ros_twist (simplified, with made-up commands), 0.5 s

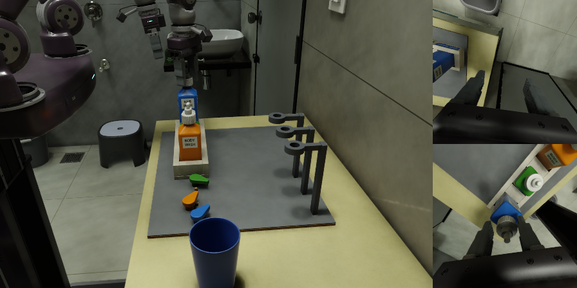R 402 124 1124, 1 0 -100, -61 -79 -1, 46. L 305 334 1158, 14 2 -99, -9 100 0, 73. Base. Camera 423 -841 1420, 5 88 -47, 100 -7 -2

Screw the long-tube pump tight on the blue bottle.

right_twist: {linear: {x: -0.002, y: -0.004, z: 0.000}, angular: {x: 0.00, y: 0.00, z: 0.01}}
right_gripper: {position: 0.032}
left_twist: {linear: {x: 0.000, y: -0.001, z: 0.000}, angular: {x: 0.00, y: 0.00, z: 0.00}}
left_gripper: {position: 0.073}
cmd_vel: {linear: {x: 0.000, y: 0.000}, angular: {z: 0.000}}
